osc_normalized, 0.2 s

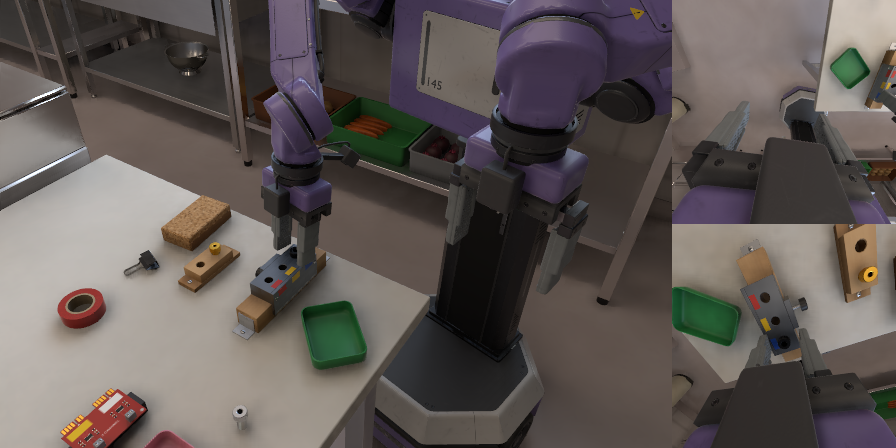R 522 -10 67, 10 0 -99, 0 -100 0, 42. L 507 297 238, 0 0 -100, 0 -100 0, 94. Camera 926 475 608, -56 -55 -62, -70 71 0

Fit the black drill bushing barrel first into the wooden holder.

[0.001, 0.001, -0.001, -0.001, 0.001, 0.013, 0.96, 0.000, 0.000, 0.000, 0.000, 0.000, 0.000, -1.00]
